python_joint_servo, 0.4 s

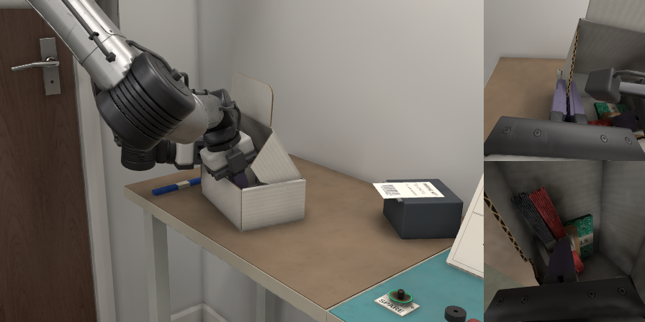R joints 45 20 -97 100 25 -68 -28, 380 9 57, 30 17 -94, 81 48 35, 0. L joints -5 17 -62 99 -82 -91 98, 317 119 110, 87 48 -8, 48 -88 -1, 2. Torso joints 491. Base. Camera 497 -1054 480, -10 94 -32, 99 11 0
right.servo_j([0.779, 0.350, -1.685, 1.740, 0.436, -1.185, -0.484])
right.gripper.move(0.000)
left.servo_j([-0.092, 0.298, -1.086, 1.725, -1.435, -1.592, 1.711])
left.gripper.move(0.002)
torso.move(0.491)
base.move(0.000, 0.000, 0.000)

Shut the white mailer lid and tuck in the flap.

right.servo_j([0.762, 0.332, -1.659, 1.719, 0.420, -1.218, -0.423])
left.servo_j([-0.093, 0.299, -1.086, 1.727, -1.436, -1.590, 1.718])
left.gripper.move(0.000)
